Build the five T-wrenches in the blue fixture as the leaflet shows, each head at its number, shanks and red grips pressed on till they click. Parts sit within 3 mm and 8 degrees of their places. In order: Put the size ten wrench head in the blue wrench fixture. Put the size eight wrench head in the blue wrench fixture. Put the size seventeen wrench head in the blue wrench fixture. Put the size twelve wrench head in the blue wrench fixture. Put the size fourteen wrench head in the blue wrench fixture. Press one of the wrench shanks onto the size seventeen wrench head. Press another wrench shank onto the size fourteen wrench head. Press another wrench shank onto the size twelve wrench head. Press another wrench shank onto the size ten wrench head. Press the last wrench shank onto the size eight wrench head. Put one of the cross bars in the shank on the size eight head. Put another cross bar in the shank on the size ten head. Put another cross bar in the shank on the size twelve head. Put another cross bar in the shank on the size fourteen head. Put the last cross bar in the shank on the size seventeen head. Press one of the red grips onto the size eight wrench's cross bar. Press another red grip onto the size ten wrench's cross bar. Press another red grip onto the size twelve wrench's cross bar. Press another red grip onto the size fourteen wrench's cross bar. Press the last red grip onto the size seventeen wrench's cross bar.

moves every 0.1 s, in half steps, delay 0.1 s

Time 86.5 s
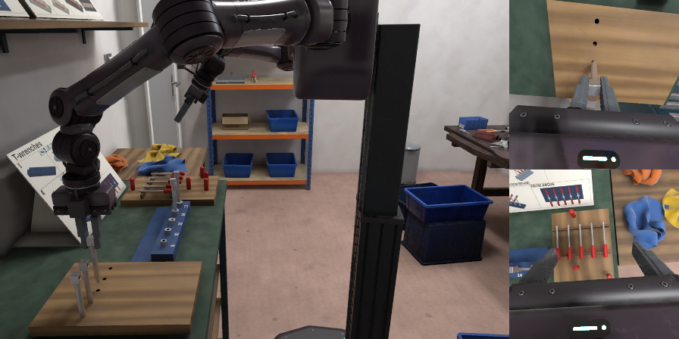C520 R437578596443582500499500600110e537530641 L418609440500600500600500502016e479501416

L536490593e484494523
L536500598e478502530
L538500597
L538498597
L540498596
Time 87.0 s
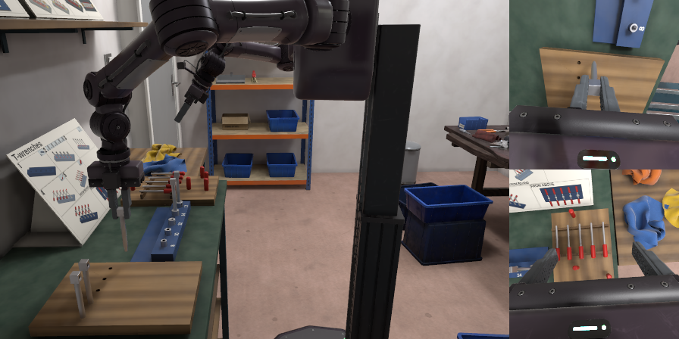C520 R437578597443582500499500600110e537530641 L427607466500600500600500502016e474501423

L540498596502502499500
L537498595e469506556
L538498597
L537498595
L534498583
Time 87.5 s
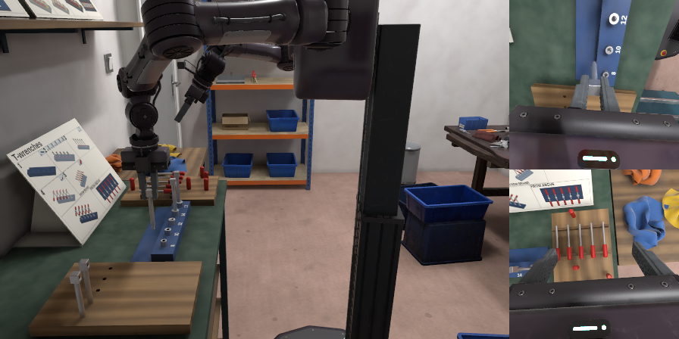C520 R437578597443582500499500600110e537530641 L437607494500600500600500501016e467503437

L530498570
L523502549500500500500
L514504531
L508506516
L505508506
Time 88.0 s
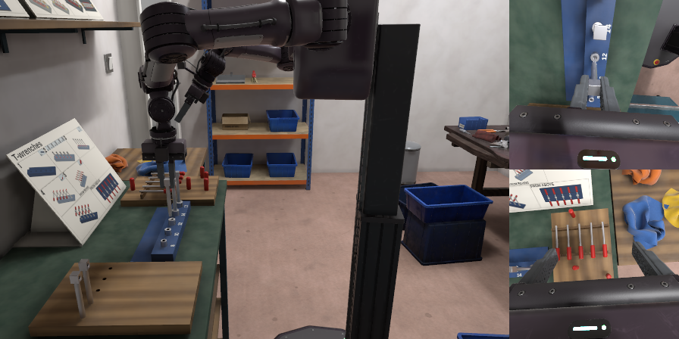C520 R437578597443582499499500600110e537530641 L443608509500600500600500501016e464506446

hold
L504500498
hold
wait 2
L501498497
L500498496
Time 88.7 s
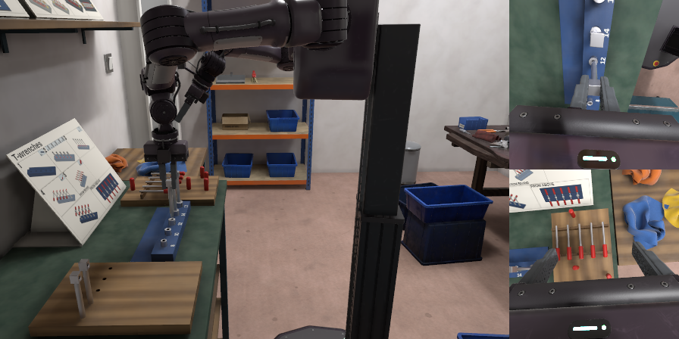C520 R437578597443582499499500600110e537530641 L443609510500600500600500501016e464507447

L500498496
hold
hold
L501504497498500501500e497496512
L502510499
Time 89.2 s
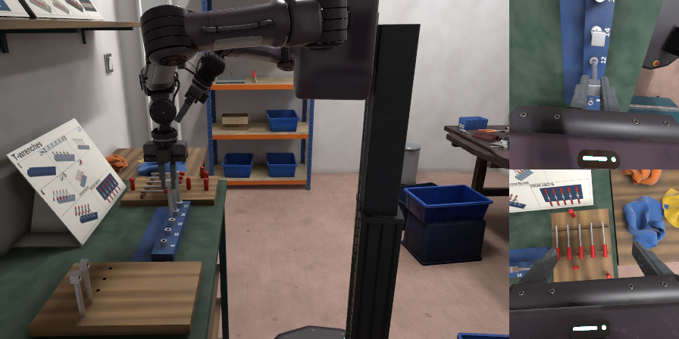C520 R437578597443582500499500600110e537530641 L443609509500600499600500501016e464506447

L502512499
L502514499
L501516497
L503516497
L503516497
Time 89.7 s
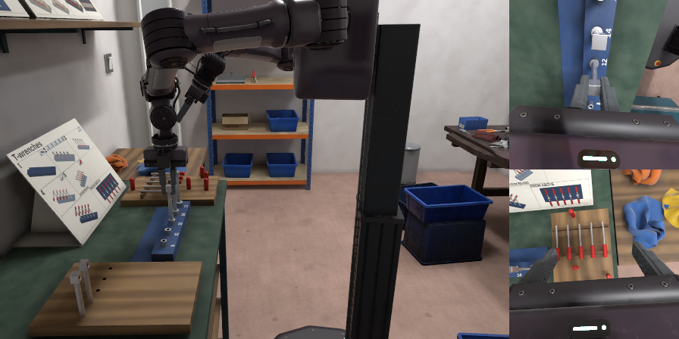C520 R437578597443582499499500600110e537530641 L443613510500600499600500501016e464508449

L503518497
L503520497
hold
L502512495
L502504495
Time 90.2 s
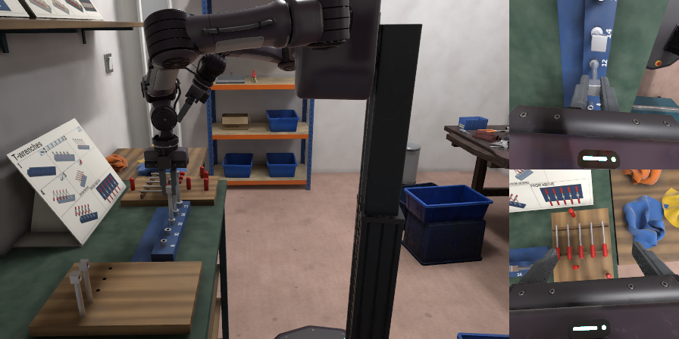C520 R438578597443582499499500600110e536530641 L443614510500600499600500501016e464509449

L502498495
L503490497
L503490497
hold
hold
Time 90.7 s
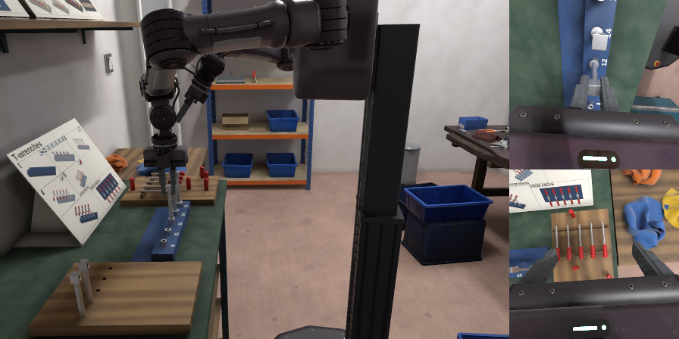C520 R437578597443582499499500600110e537530641 L443613510500600499600500501016e464508448

hold
L501502497
L501508497500500500514
hold
hold
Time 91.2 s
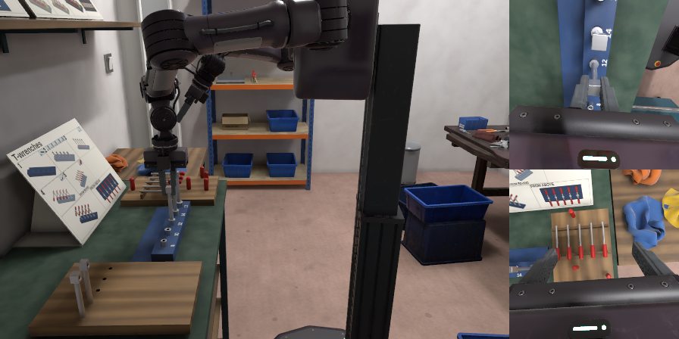C520 R437578597443582499499500600110e537530641 L443614510500600500600500501016e464509448

hold
hold
hold
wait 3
L502492471
L497484442
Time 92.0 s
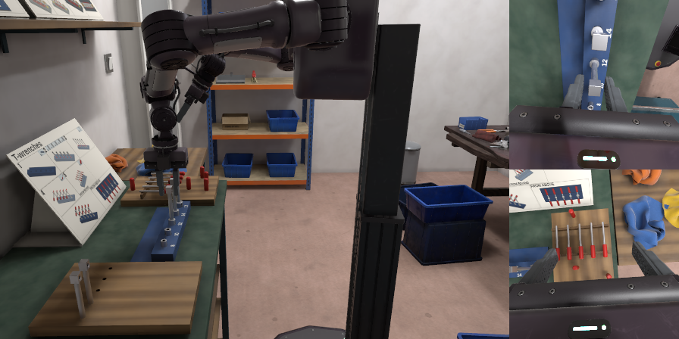C520 R437578597443582499499500600110e537530641 L443613508500600499600500501030e465508446

L488484417
L478488400e521478435
L469492395
L467494399
L467496399
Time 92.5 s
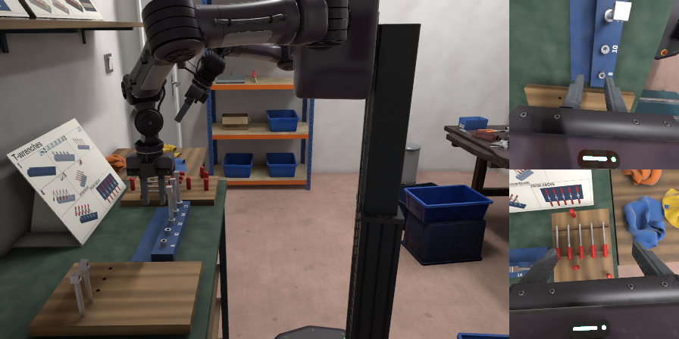C520 R437578596443582500499500600110e537530641 L436610482500600500600500501030e471503428

L467496400
L467496399e521492464
L467496399e518490472
L467496399e516492477
L465496400
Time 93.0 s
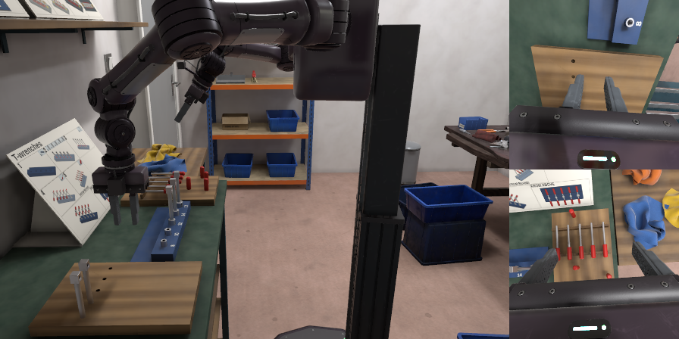C520 R437578596443582500499500600110e537530641 L426609454500600500600500501030e478501417

L467496399
L466494403
L471496412
L477498427501500502500
L486502451
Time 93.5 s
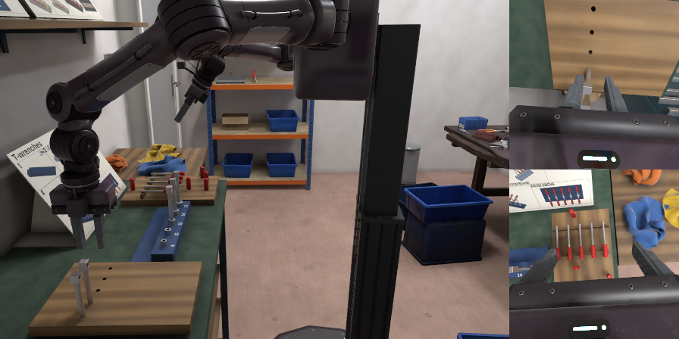C520 R437578596443582500499500600110e537530641 L417609428500600500600500501030e481501414

L495506474
L498504492
hold
hold
L503498501
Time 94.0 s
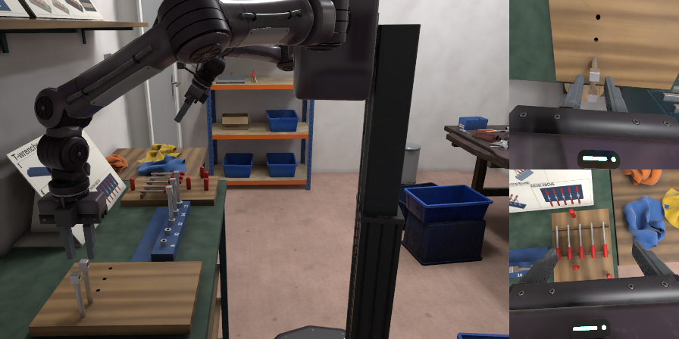C520 R437578596443582500499500600110e537530641 L416610425500600500600500501030e481502414

hold
hold
L503498503
hold
L503498503
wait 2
L504520500
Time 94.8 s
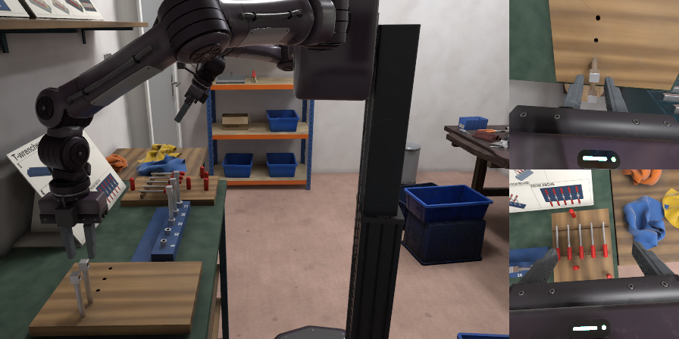C520 R437578596443582500499500600110e537530641 L416610425500600500600500501030e481502414

L504542500499500498500
L503542501
L501526502
L503512501
hold
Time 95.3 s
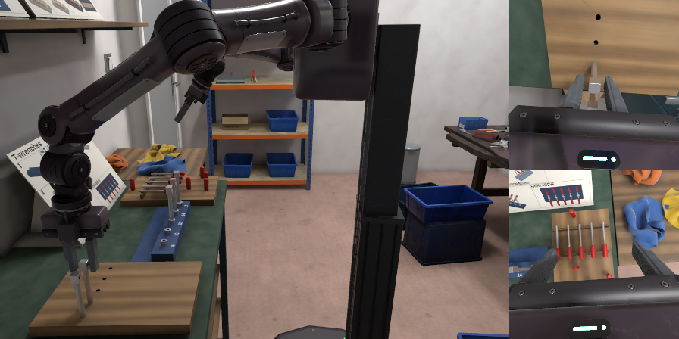C520 R437578596443582500499500600110e537530641 L416619425501600500600499501030e478507417

hold
L504496500500500500470
hold
L503498501
hold
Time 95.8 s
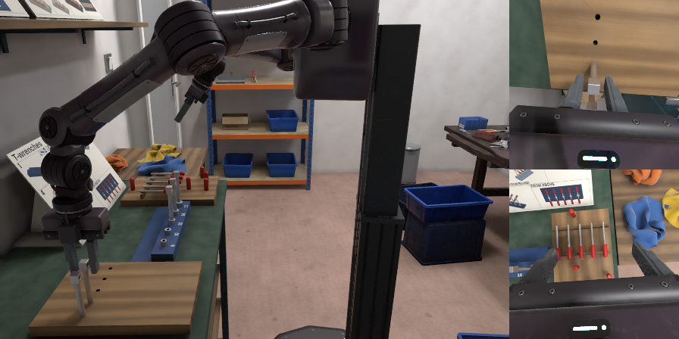C520 R437578596443582500499500600110e537530641 L417619425501600500600499501030e479507417

hold
hold
hold
hold
L503470503
L506442508
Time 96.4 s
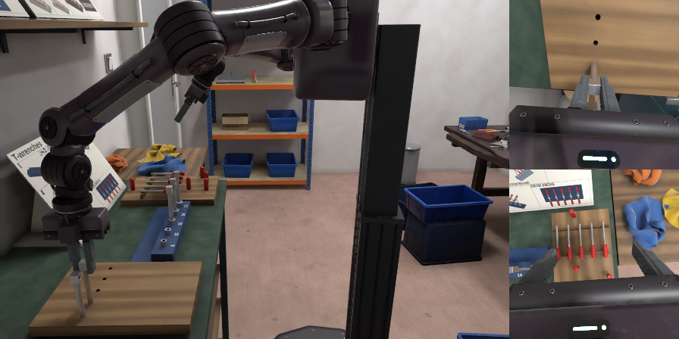C520 R437578596443582500499500600110e537530641 L416617425501600500600499501016e479506417

L518438538
L532452569500498500500
L539472590
L541490600
L542500606
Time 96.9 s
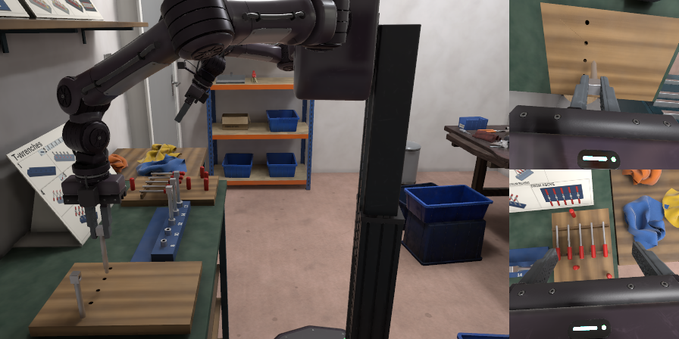C520 R437578596443582500499500600110e537530641 L424607444500600500600500502016e482501413

L543500603
L542498602
L543498603e473504537
L545498603500502500500e466504546
L542498602e465506553
